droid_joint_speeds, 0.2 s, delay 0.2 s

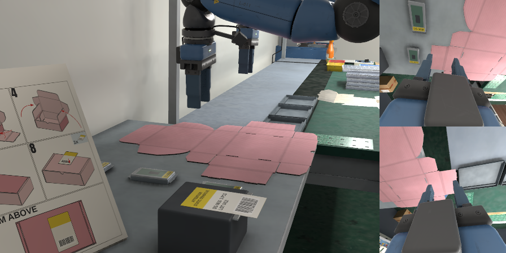R joints 7 31 68 4 -100 -12, 613 -270 176, -1 7 -100, 8 -99 -7, 50. L joints -2 21 82 4 -103 8, 565 182 164, 0 -7 -100, 8 -99 7, 50. Torso joints 831. Base. Camera 158 1086 358, 41 -87 -25, -90 -43 2

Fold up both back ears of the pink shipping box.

[-0.03, 0.00, -0.01, 0.03, 0.01, 0.00, 0.47, -0.03, 0.05, -0.08, 0.02, 0.01, 0.06, 0.46, 0.000, 0.000, 0.000, 0.00]
